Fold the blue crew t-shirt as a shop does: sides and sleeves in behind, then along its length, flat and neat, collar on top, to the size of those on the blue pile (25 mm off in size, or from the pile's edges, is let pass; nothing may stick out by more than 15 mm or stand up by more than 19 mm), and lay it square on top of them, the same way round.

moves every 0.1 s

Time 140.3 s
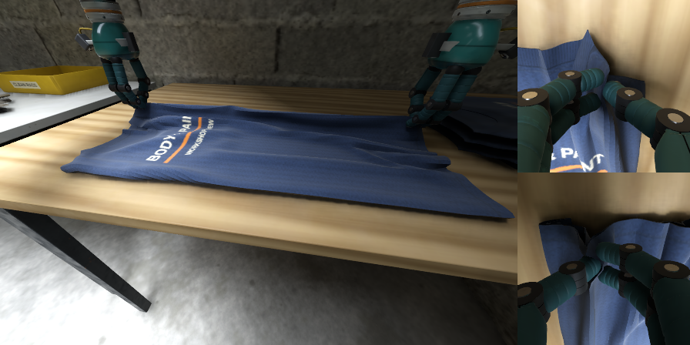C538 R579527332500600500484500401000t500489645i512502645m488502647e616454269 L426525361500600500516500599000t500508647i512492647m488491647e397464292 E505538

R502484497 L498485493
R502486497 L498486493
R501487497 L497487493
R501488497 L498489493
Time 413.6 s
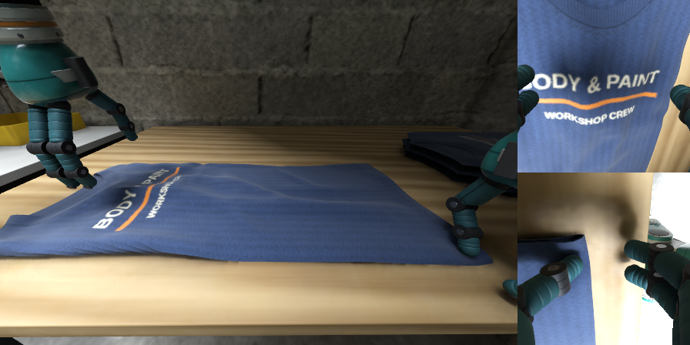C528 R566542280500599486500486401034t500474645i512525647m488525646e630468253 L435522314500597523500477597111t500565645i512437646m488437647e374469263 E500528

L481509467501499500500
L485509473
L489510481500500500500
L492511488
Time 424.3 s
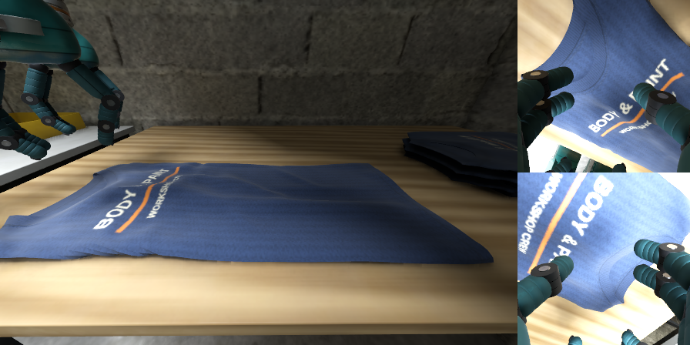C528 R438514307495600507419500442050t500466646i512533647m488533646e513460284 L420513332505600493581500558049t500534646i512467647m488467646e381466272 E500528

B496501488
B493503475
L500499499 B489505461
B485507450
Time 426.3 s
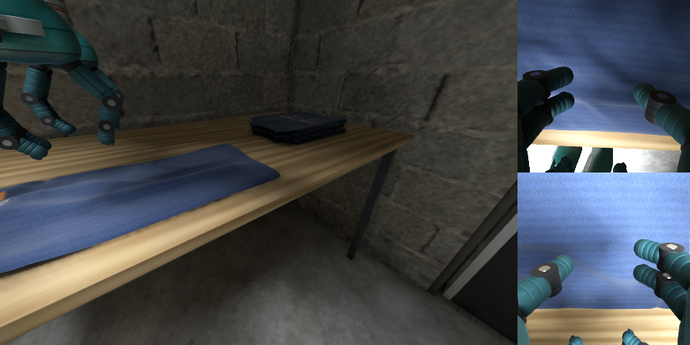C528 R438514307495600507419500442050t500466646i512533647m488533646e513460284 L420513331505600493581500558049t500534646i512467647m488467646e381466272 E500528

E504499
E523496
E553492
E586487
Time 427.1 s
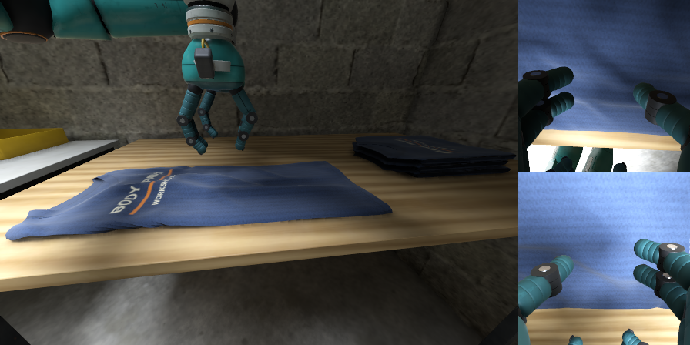C523 R489516327499600509400500493050t500466646i512533647m488533646e541462267 L487515357500600491600500507049t500534646i512467647m488467646e423468327 E532523

hold
hold
hold
hold
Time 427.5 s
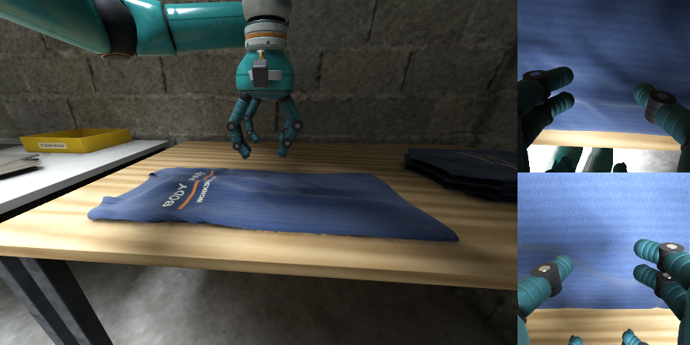C522 R503517327500600509400500507050t500466646i512533647m488533646e546463261 L506515357499600491600500493049t500534646i512467647m488467646e437469336 E540522

hold
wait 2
R500502500 L500501500
R500504500 L500503500
R500506500 L500507500
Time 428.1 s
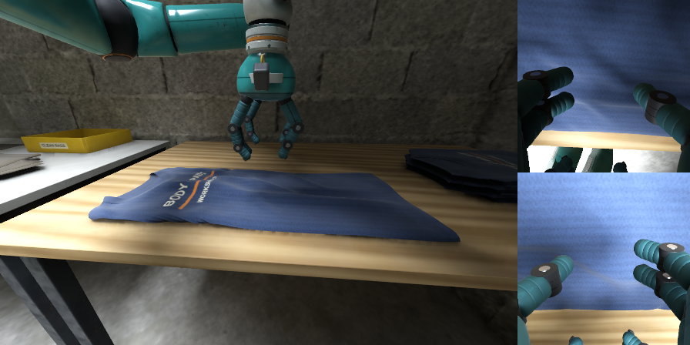C522 R504518327500600509400500508050t500466646i512533647m488533646e546463261 L506516357499600491600500492049t500534646i512467647m488467646e438469337 E540522

R500509500 L500510500
R499512500499500500500 L500512500501500500500
R499514500 L500514501
R500516500 L499516500
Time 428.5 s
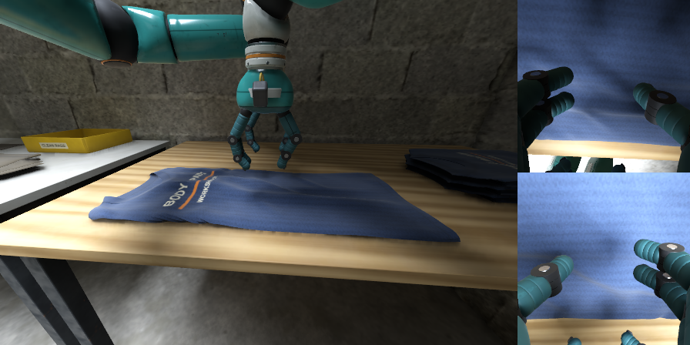C522 R503523327500600508400500507050t500466646i512533647m488533646e545466261 L506522357499600492600500492049t500534646i512467647m488467646e437471336 E540522

R501518501499500500500 L499518500501500500500
R500519501 L500519500
R499519500 L500520500501501500500
R499519500499501500500 L500519500
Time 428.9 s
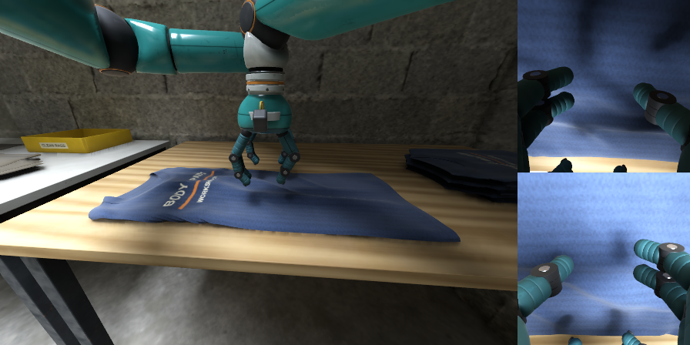C522 R503532327500600506400500508050t500466646i512533647m488533646e544471261 L506530357499600493600500492049t500534646i512467647m488467646e437475336 E540522

R500519501 L500519500501500500500
R500519500 L499519501
R500518500499500500500 L499518500501500499500
R499516500 L500517500
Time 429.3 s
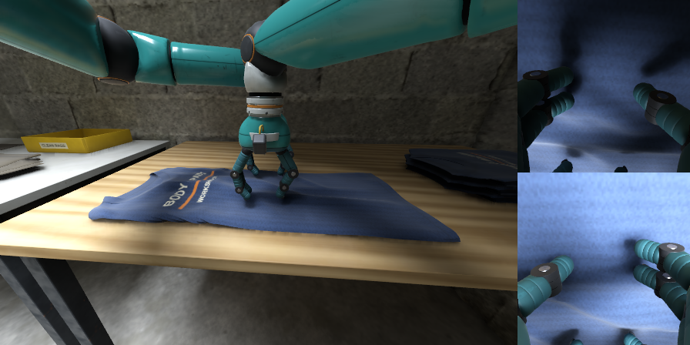C522 R504539327500600505400500508050t500466646i512533647m488533646e542475260 L506538357500600495600500492049t500534646i512467647m488467646e436478336 E540522

R499515500 L500515500501500500500
R500513500 L500513500
R501510501 L500511500
R500507500 L500507500
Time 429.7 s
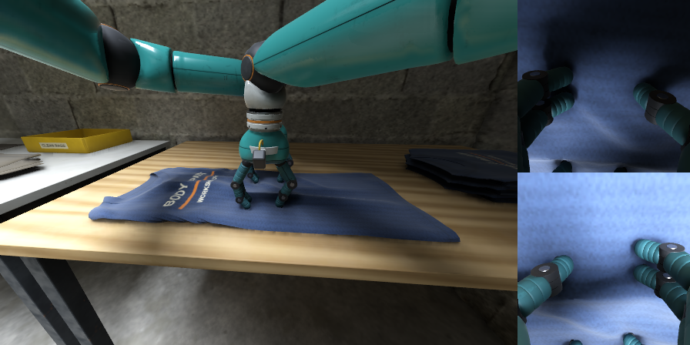C522 R503545327500600505400500508050t500466646i512533647m488533646e540478260 L506543357499600495600500492049t500534646i512467646m488467646e437481335 E540522

R499505500 L499506500
R500504501499500500500
R500504500t500501500 Lm500500501
Li500500501
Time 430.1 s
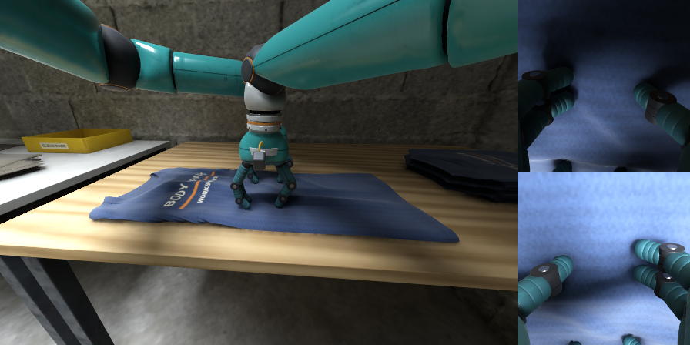C522 R503545327500600505400500508049t500466646i512532646m488532646e539479260 L506543358499600496600500492049t500534646i512467646m488468646e437481335 E540522

hold
Ri500501501m500500501
Rt500505500i500497501m500496501 Lt500496500i500503501m500504500
Ri500496501 Lt500495500i500504501m500505500
Rt500505500i500495500m500495500 Lt500495500
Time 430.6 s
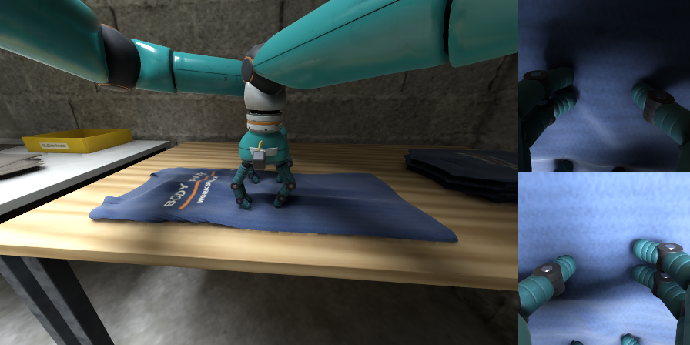C522 R503545327500600505400500508046t500468646i512531647m488531647e539479260 L506543358499600496600501492046t500532646i512468646m488469647e437481335 E540522

Rt500505500i500495500m500494500 Lt500495500i500505500m500505500
Rt500505500i500495500m500494500 Lt500495500m500505500
Rt500505500 Lt500495500i500505500m500505500
Rt500505500i500495500m500494500 Lt500495500m500505500
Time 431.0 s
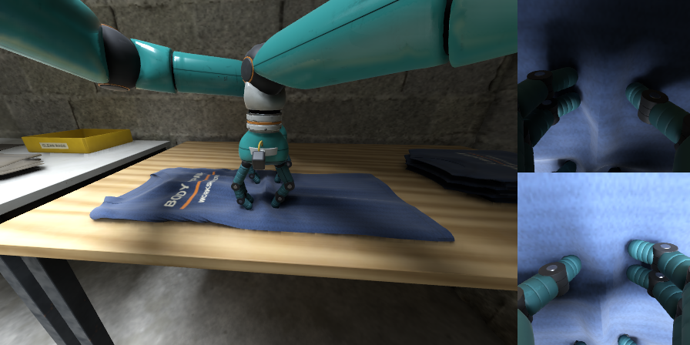C522 R503545327500600505400499508037t500473646i512527646m488527647e539479260 L506543358499600496600501492037t500527646i512472646m488473647e437481335 E540522

Rt500506500m500494500 Lt500495500i500504501m500505500
Ri500496501m500494500 Lt500495500i500504501m500505500
Rt500506500i500496501m500494500 Lt500495500i500504501m500505500
Rt500506499i500495500m500494499 Lt500494500i500504500m500505500
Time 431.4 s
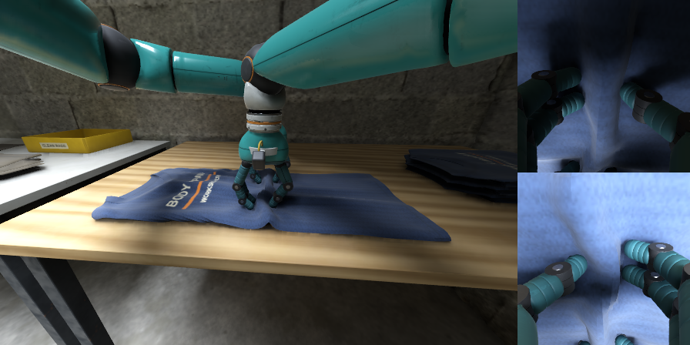C522 R503545327500600505400500508028t500478646i512524647m488522647e539479260 L506543358499600496600501492029t500522646i512474646m488477647e437481335 E540522

Rt500506500i500495500m500494500 Lt500494500i500505500m500505500
Rt500505500i500495500m500494500 L501506500t500494500m500505500
Rt500505500i500495500m500494500 Lt500494500m500505500
Rt500505500i500495500m500494500 Lt500494500i500504501m500505500
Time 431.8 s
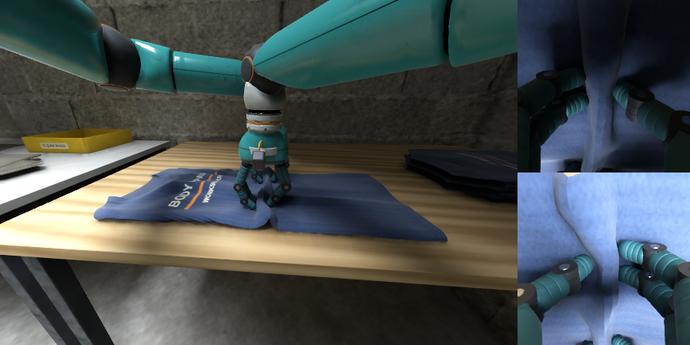C522 R503545327500600505400500508018t500483646i512519646m488518647e539479260 L506543358499600496600500492020t500516646i512478646m488480647e437481336 E540522

Rt500506499i500495500m500493499 Lt500494500m500505500
Ri500495500 Lt500494500i500504501m500506500
Rt500506499i500495500m500493499 L500506500t500493499i500505500
Rt500505500i500495500 Lt500498499i500505500m500506499
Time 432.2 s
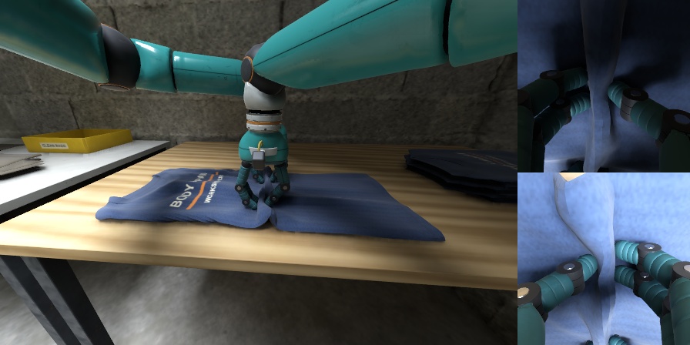C522 R503545327500600505400500508011t500487646i512516647m488514647e539479260 L506543358499600496600500492013t500511646i512480647m488483647e437481336 E540522

Rt500503500i500495500m500494500 Li500505500m500507499
Rt500500499i500495500m500499500 Li500501500
Rt500500499i500494500m500499499
Rt500503499i500499500m500497499 Lm500501499
Rt500512496i500493497m500490497 Lt500490496i500507498m500508497
Rt500521491i500486494m500484494 Lt500481491i500514496m500515494
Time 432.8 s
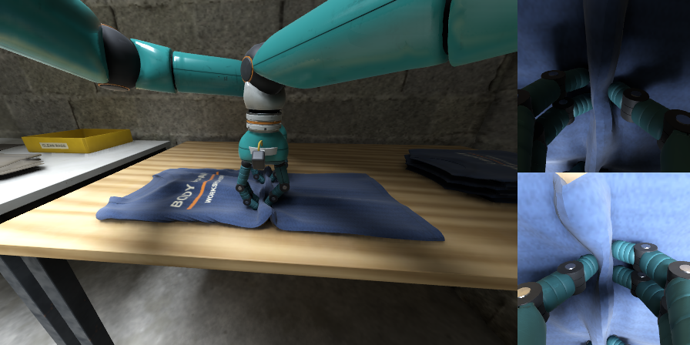C522 R503545327500600504400500508006t500489645i512513646m488511647e539478260 L506543358499600496600500492009t500510645i512482646m488487646e437481335 E540522

Rt500525486i500481491m500479490 Lt500475486i500519493m500520491
Rt500522488m500481491 Lt500479488m500518492
Ri500484493
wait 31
R500502501 L500503500
R500500500 L500501500
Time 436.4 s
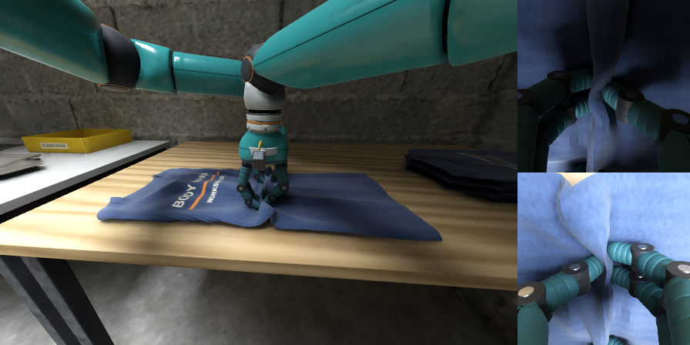C522 R503545327500600504400500508001t500492644i512510645m488510646e539478260 L506543358499600496600500492002t500507644i512486645m488489646e437481335 E540522

R500497500 L500497500
R501493500501500501500 L500492500
R500488499 L500488501
R500486499 L500485501501500500500
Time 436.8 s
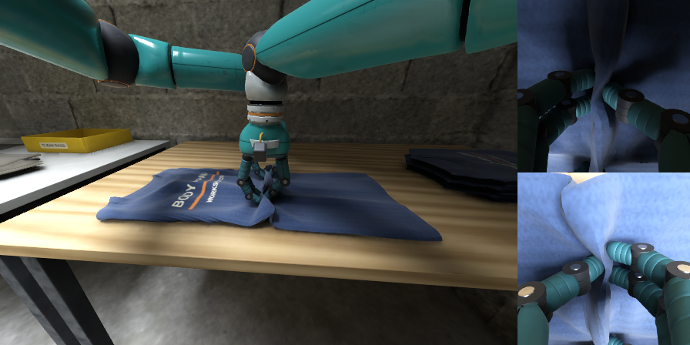C522 R503541327500600505400499508000t500492644i512510645m488509646e542477260 L506539358500600496600500492002t500507644i512487644m488489645e436479335 E540522

R500484499501500500500e506488501 L500483500
R500482499e508487501 L500481501
R501480499501500501500 L501479501
R500479499 L500480500
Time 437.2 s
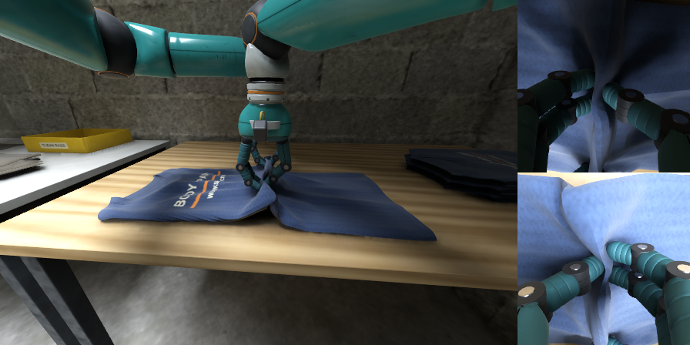C522 R503532327499600507400498508000t500492644i512510645m488509646e545472260 L506531358500600496600500492002t500507644i512487644m488489645e436475336 E540522

R501477500 L500477501
R500478499 L500477501
R500477500500501501500 L500477500501500500500
R500477500 L500477500
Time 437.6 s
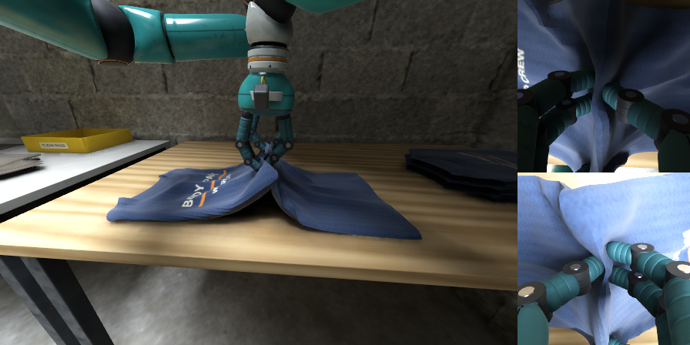C522 R503523327498600507400498509000t500492644i512510645m488509646e546467261 L506522358500600497600500492002t500507644i512487644m488489645e436471336 E540522

R500477500501500500500 L501477500
R500478499 L501478501
R500479499 L500479501
R500481500500500501500 L500480501
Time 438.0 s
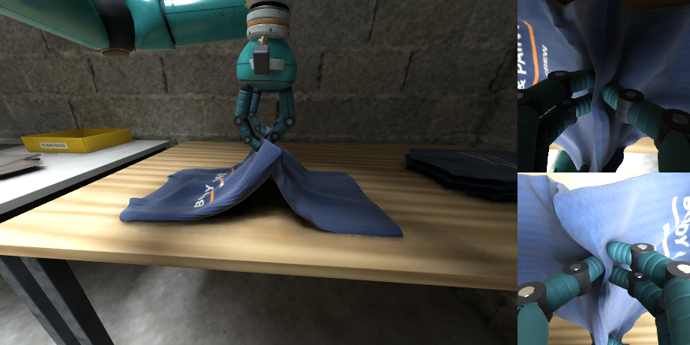C522 R503513327498600508400497508000t500492644i512510645m488509646e547462261 L506512358500600498600500492002t500507644i512487644m488489645e437467337 E540522

R501482500 L500482500
R501484500 L500485500
R500487500 L500487501501500500500
R500489500 L500489500
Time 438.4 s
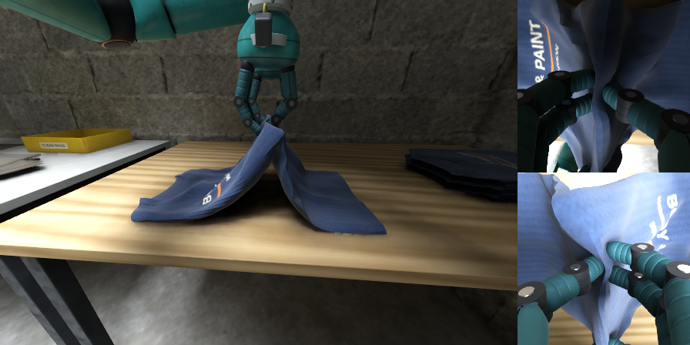C522 R504506327497600508400497509000t500492644i512510645m488509646e547459261 L506504358500600498600500492002t500507644i512487644m488489645e438464337 E540522

R500492500 L500493500
R500495500 L501496500
L501498500
R500500500501500500500 L500499500
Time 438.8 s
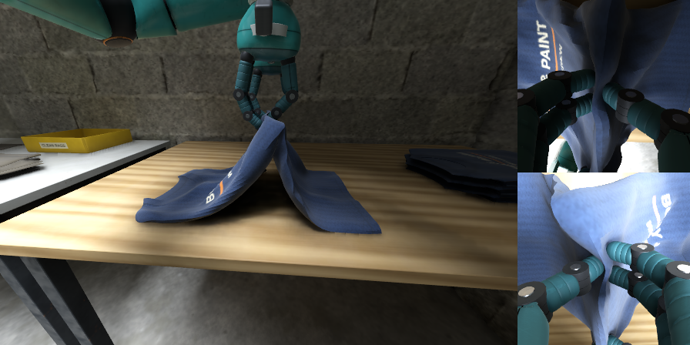C522 R503504327497600508400497508000t500492644i512510645m488509646e546457261 L506502358500600498600500492002t500507644i512487644m488489645e438463337 E540522

hold
hold
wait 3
R499499500 L500499500
R499497500 L500497500
